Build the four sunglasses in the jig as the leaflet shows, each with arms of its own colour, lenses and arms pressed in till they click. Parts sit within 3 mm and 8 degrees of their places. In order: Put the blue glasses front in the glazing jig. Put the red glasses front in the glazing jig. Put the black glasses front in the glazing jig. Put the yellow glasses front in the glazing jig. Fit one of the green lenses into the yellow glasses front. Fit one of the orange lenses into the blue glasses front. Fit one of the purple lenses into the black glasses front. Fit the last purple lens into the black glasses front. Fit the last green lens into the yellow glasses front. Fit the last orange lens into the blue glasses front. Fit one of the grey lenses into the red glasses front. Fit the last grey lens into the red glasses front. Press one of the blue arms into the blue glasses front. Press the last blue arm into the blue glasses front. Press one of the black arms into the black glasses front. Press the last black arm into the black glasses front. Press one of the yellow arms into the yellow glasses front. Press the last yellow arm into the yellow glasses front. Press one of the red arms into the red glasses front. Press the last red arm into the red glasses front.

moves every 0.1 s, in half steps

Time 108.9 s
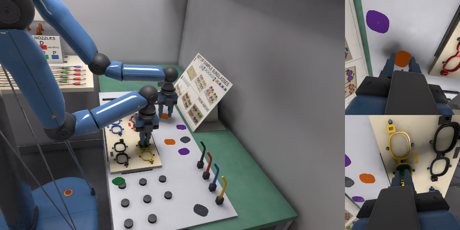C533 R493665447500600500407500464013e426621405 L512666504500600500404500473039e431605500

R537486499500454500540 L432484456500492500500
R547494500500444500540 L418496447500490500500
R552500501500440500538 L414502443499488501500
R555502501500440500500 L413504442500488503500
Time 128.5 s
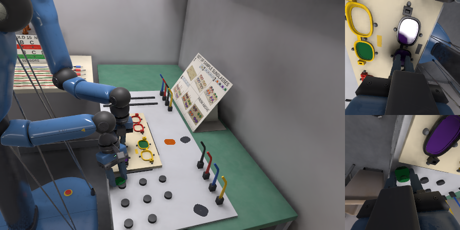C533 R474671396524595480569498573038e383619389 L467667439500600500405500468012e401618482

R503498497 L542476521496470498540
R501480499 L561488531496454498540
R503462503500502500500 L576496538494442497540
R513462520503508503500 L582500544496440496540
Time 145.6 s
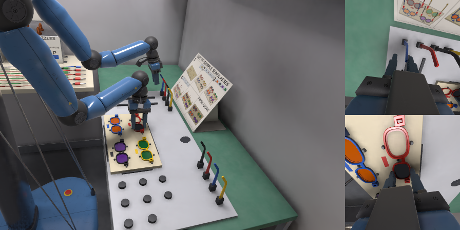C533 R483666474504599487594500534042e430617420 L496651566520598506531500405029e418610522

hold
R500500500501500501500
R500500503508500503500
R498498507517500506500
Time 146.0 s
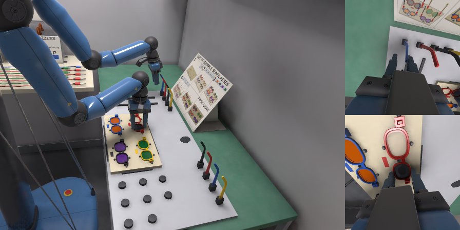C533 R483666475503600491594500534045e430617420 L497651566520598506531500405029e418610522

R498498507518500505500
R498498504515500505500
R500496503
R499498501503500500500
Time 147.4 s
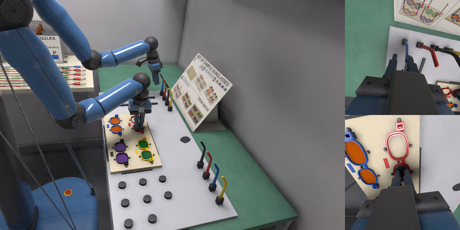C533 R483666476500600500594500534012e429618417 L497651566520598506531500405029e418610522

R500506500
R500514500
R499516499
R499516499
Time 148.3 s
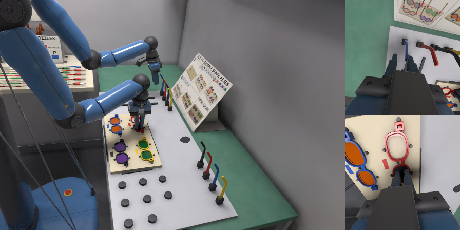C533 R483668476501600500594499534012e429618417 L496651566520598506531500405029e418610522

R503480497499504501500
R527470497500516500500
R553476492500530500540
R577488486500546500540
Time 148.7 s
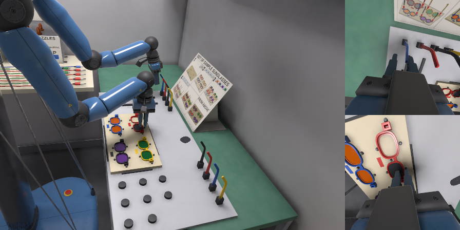C533 R489663475500600500597500523012e433617419 L497651567520598506531500405029e418610522

R595496485500558500540
R605500484500562500540
R608502484500562500540
R607502483501562499527
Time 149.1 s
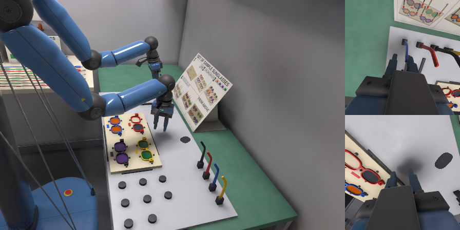C533 R511663471499600500597501477041e447610424 L497651566520598506531500405029e418610522

R605500484500562497500
R598498485500558497500
R588498486500552497500
R567500490500540500500
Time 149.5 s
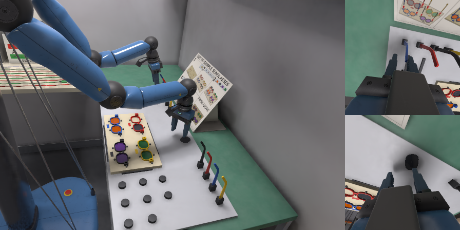C533 R532664468500600500578500438054e464598427 L496651566520598506531500405029e418610522

R544500495500526500500
R520498498500512497500
R504498499500504497500
hold
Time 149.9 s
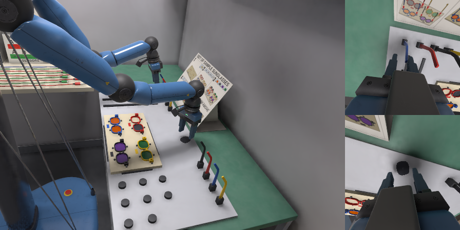C533 R538664467500600500570500428054e469593428 L497651566520598506531500405029e418610522

hold
R500500500
hold
hold
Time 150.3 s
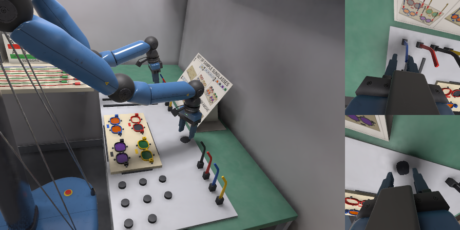C533 R538664467500600500570500428054e469593428 L497651566520598506531500405029e418610522

hold
R501520499500502500500
R504538499
R504540499500502500500
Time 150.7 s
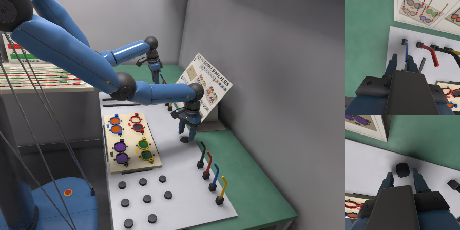C533 R539668467500600500569500428054e471591429 L496651566520598506531500405029e418610522

R501532499
R500518500
hold
hold
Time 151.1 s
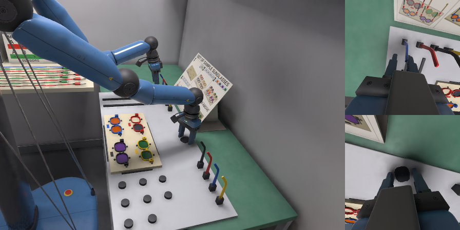C533 R539672467500600500569500427054e472588430 L496651566520598506531500405029e418610522

R500502500500500500460
R500502500500500500460
R500502500500500500460
hold
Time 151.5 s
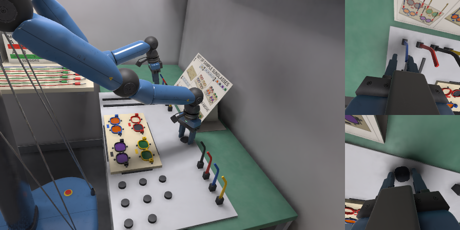C533 R539672467500600500569500427050e473588430 L496651566520598506531500405029e418610522

R500502500500500500460
R500502500500500500490
R500502500500500500490
R499502499500500500490
hold
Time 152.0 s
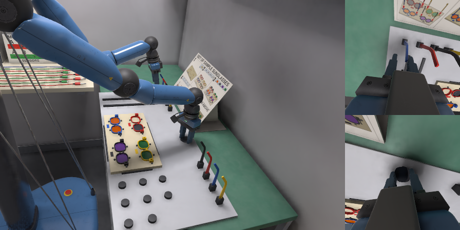C533 R539672467500600500569500427038e472588430 L496651566520598506531500405029e418610522

hold
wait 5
R500480500
R496460501500498500500
R476458509500488500500
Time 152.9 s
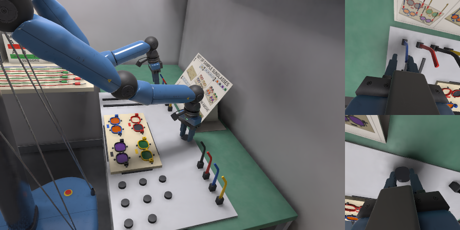C533 R539669467500600500569500427038e470591429 L497651566520598506531500405029e418610522

R451468518500476500500
R425484528500464500500
R408496536499454501500
R401502540499450501500
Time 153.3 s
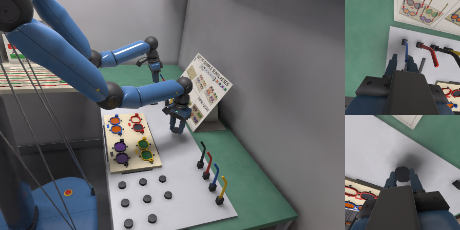C533 R524664473501600500585500447038e458602428 L496651566520598506531500405029e418610522

R399502542500448500500
R399502542501448501500
R401500540500450503500
R399500539499450501500
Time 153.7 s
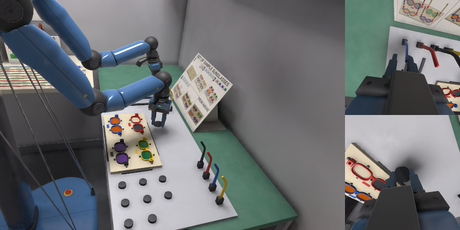C533 R502664482500600500599500484038e444610427 L497651566520598506531500405029e418610522

R401502540500450500500
R408502536501454501500
R418500532501460501500
R438500525500470500500
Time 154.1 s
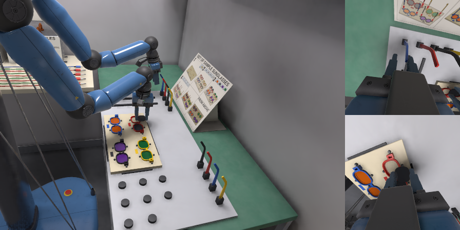C533 R482664490500600500598500519038e434614426 L496651566520598506531500405029e418610522

R460500515500480500500
R483500508501490501500
hold
R500500500
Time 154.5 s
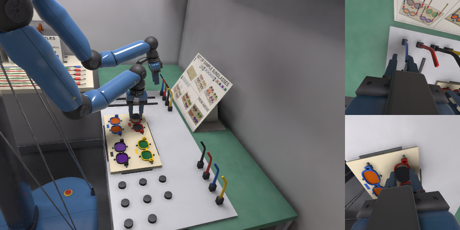C533 R477664492500600500596500528038e431615426 L496651566520598506531500405029e418610522

hold
hold
L514504503
L529508508
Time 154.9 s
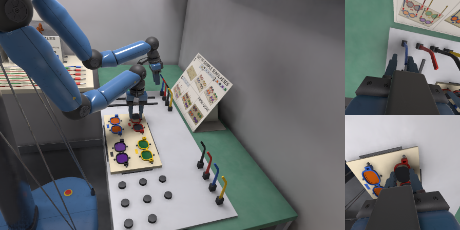C533 R477664492500600501596500528038e431615426 L498651567520598506531500405029e419609523

L541510511
R503502500 L543512512
R501510499 L536510510
R500518497497500500500 L524506508
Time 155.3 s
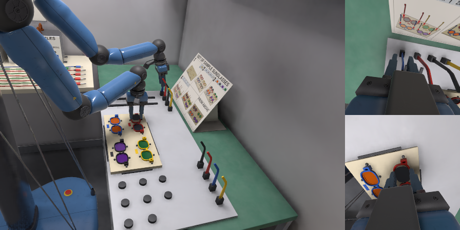C533 R477666492500600500596500528038e431615426 L507654569520598506531500405029e426604526

R500514497 L511500503
hold
hold
R500500500500500500510 L500500500500500500470
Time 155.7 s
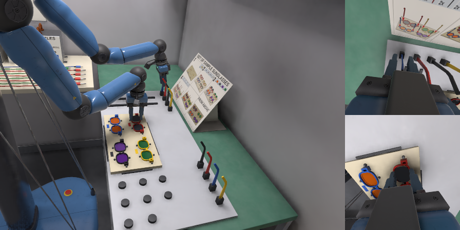C533 R477667492500600499596500528038e432615427 L508654570520598506531500405029e427603526

R500500500500500500509
hold
hold
hold
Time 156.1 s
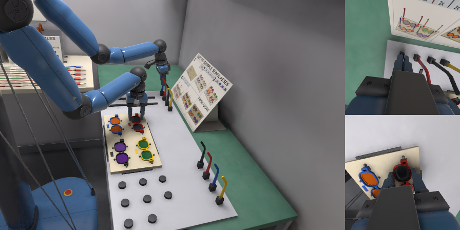C533 R477667492500600499596500528047e432615427 L508654570520598506531500405007e427603526

hold
hold
R500496500
R500494500501500501466
hold
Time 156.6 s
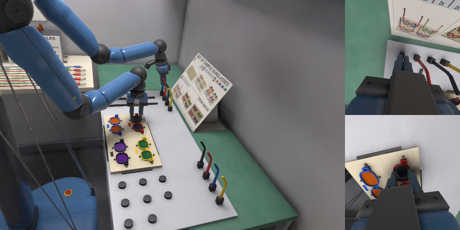C533 R477666492500600500596500528025e432615427 L508654570520598506531500405007e427603526

R500498500
R500498500
R500500500
R500506500
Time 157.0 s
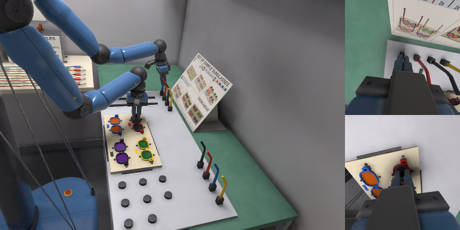C533 R477666492500600500596500528013e432615427 L508654570520598506531500405007e427603526

R500512500
R500514500
R499516499
R499520499 L500502500
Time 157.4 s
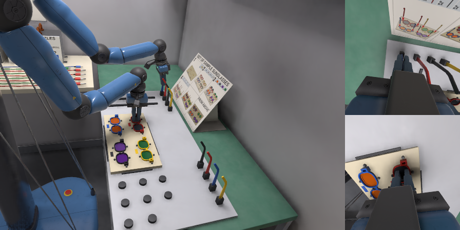C533 R477667492500600500596500528013e432614427 L508654569520598507531500405007e427603526

R499524499
hold
hold
R499500499 L501480501
R502480496500502500500 L500458500
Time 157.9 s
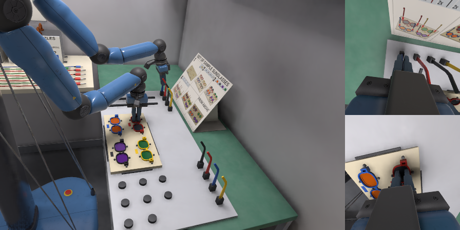C533 R477667492500600500596500528013e432615427 L508653569520598506531500405007e427603526

R513468482501508499500 L493454490
R525470463503516500517 L481466474
R540480441504526502500 L464482446
R554486426504534502500 L452492425
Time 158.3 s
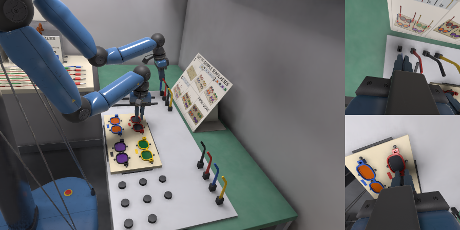C533 R483662484500600502599500516013e432616422 L503645564520598506531500405007e423607523

R561488419506538500500 L442498414
R563490417504538499500 L438500410
R561492419503538500500 L437502408
R561490419504538499500 L438500407
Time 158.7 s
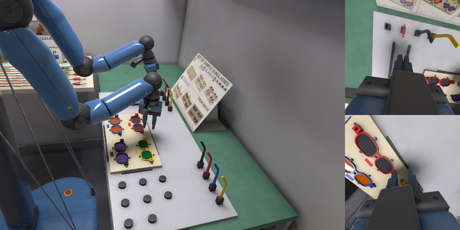C533 R496659466500600506599500487030e435617415 L490645544520598507531500405007e409616512

R563490417504536499500 L438500407
R563490417504536499500 L438500407500502500500
R563490417503538497500 L437498406
R563490417503538497500 L436498407
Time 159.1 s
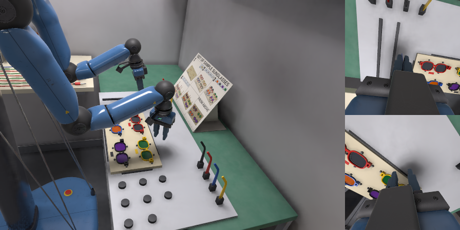C533 R510657448503600509591501460030e438617409 L477644524521598507530501405007e394621502

R563490417504538496500 L437500408
R563490417504538496500 L440500409
R563490417502538496500 L441500413
R564490419502538496500 L446500422
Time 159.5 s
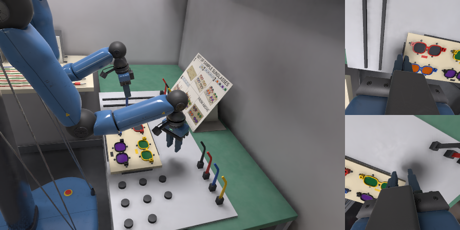C533 R522655432508599511578501438030e444616404 L465644506520598507530501405007e380623498

R563490417502538496500 L461500441
R563488417502538496500 L475500461
R563488417503538494500 L489502480
R563490417503536494500 L497502494
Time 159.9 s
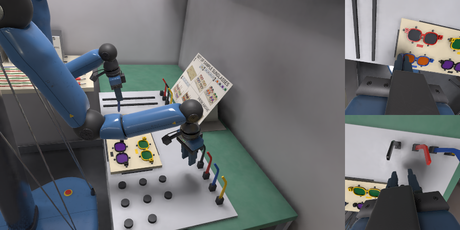C533 R538653411514598510554500416030e452613399 L457644495520598507530500405007e374623499

R559492423502534496500
R552490433502530496500
R537492449500522497500
R524494467500516497500
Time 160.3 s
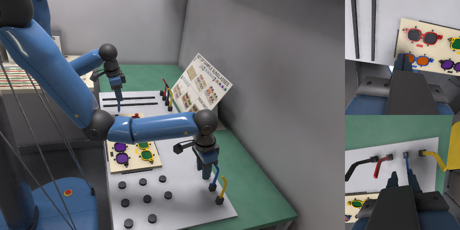C533 R549651396519598507534501406030e460608394 L457644495520598507530500405007e374623499

R510498485
R504498496499502499500
hold
hold
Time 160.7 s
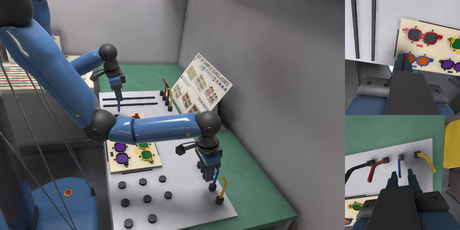C533 R551651394520598506530500405030e461607394 L457644495520598507530500405007e374623499

hold
hold
hold
R524508508 L494502497
R548516513 L489506494
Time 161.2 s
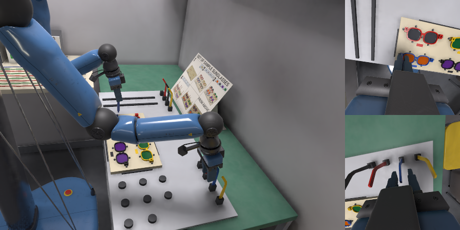C533 R553652395520598506530500405030e462606394 L456644495520598507530500405007e374623499

R552516515 L487510495499500501500
R542512513500500500470 L490512495
R524504508 L494510497
L496510498
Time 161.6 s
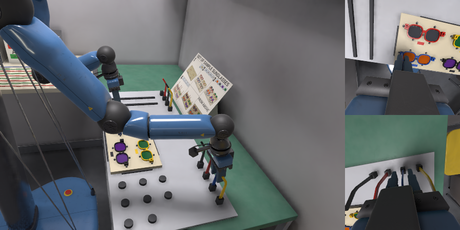C533 R562654398519598506530500405024e470600395 L455647494520598506530500405007e371623499

L497512500
R497500500 L500514500
L500514500
L500512500
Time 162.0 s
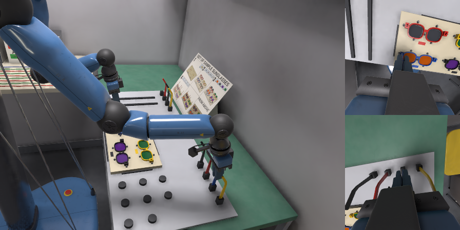C533 R562654398520598506530500405007e470600395 L454650494520598506530500405007e369622499

L500510500
L500514500
hold
hold
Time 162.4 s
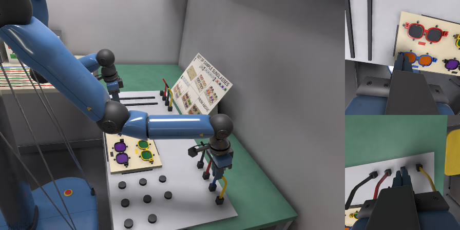C533 R562654398520598507530500405007e470600395 L454650494520598506530500405007e369622499

R500478500 L500506500
R499456501 L500500500500500500523
R487456507 L500498500
R468470513 L500498500500500500500
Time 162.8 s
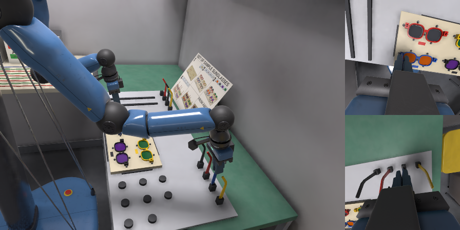C533 R560647398520598506530500405007e470601395 L454650494520598506530500405014e369623499

R441486522
R417496534
R405500545
R403500552 L501498501
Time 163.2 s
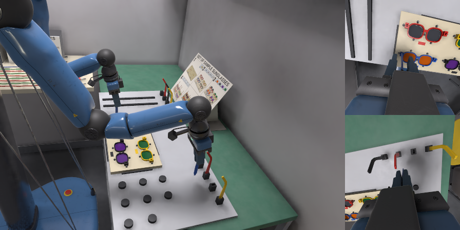C533 R542646406520598506530500405007e456611398 L454650494519598506530500405030e370623499

R404500559 L513492505
R410500565 L528484510
R411500566 L550484522
R413500567 L567490536
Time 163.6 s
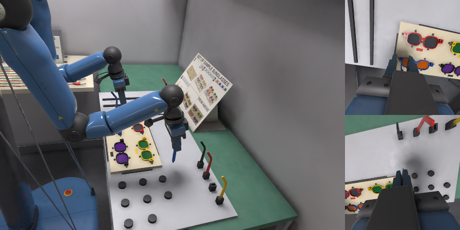C533 R522645420520598506530500405007e439618401 L463647497519598506530500405030e377623498

R411502569 L573498552
R411502569 L571504565
R411500569 L568506570
R411498569 L567506572
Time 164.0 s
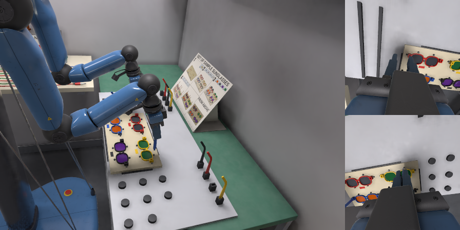C533 R502645435520598506530500405007e426621402 L478648511519598506530500405030e392622500

R411500569 L569506572
R411500569 L571506571
R413500567 L569506572
R413500567 L568506570
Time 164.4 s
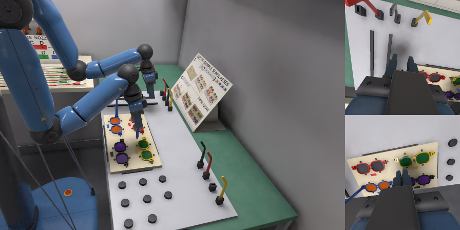C533 R483645450520598506530499405007e417622401 L494650527519598506530500405030e407618505

R415500565 L561506563
R424500559 L555504556
R443500545 L541504541
R464500528 L526502525
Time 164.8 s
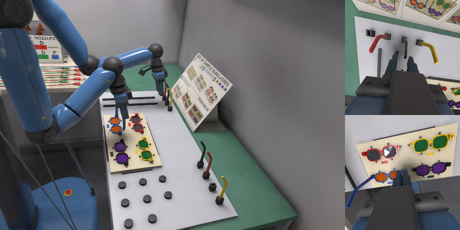C533 R469645461520598506530500405007e414623400 L504651538519598506530500405030e418612511

R483500513 L511500512
R493500504
hold
hold
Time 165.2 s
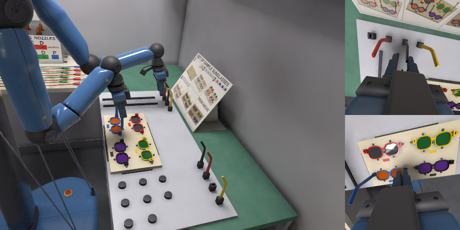C533 R467645462520598506530500405007e413623400 L505651539519598506530500405030e420611512

L500500500
hold
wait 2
R494504497501502499500 L515504502
R489508494 L530510505
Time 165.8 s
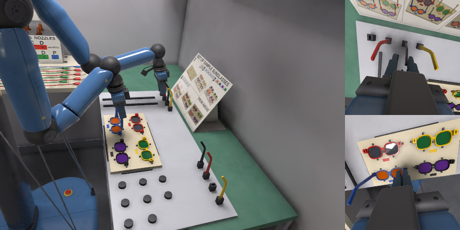C533 R466645462520598507530500404007e413623400 L507652540520598506530500405030e421611512

R490510493 L541512509
R493510495 L543512512
R496510498 L536508510
R497510500 L524506508501498499470
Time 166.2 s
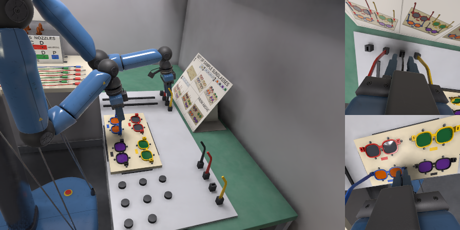C533 R465648461520598507529501404007e411623397 L516654542519598506530500405030e428606514

R499512499 L511502503
R499512499
R500512500
R500512500
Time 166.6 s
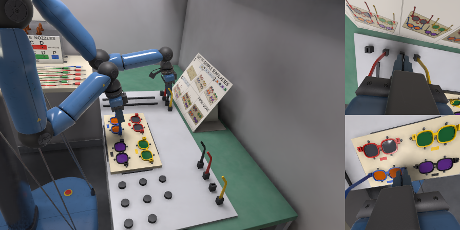C533 R465650461520598507529501404007e411623396 L517654542520598507531500405007e429605514

R500514500
R500516500
R500516500
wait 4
L503502503
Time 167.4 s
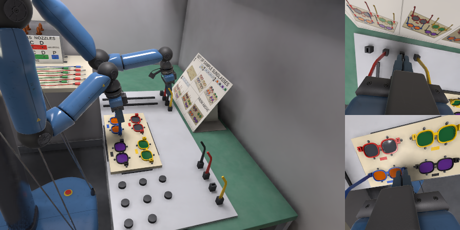C533 R465650461521598507529501404007e410623396 L516654542520598507531500405007e429605514

hold
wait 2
R500508500
R500502500500500500523
R500500500
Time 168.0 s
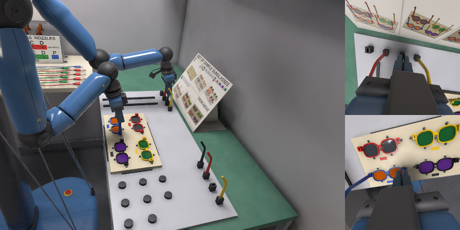C533 R465650461520598507530501404007e410623396 L517654542520598507531500405007e429605514

hold
hold
hold
hold
R504498502 L500498500
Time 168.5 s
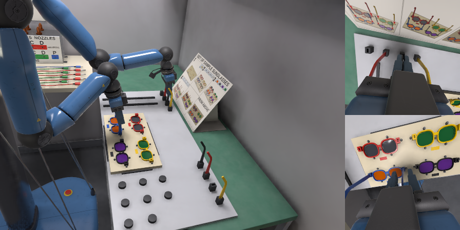C533 R464650461521598507529501404030e410623396 L517654542520598507531500405007e429605514

R518490505 L500478500
R535482508 L499458499
R555484503 L489460488
R574492494 L478472474
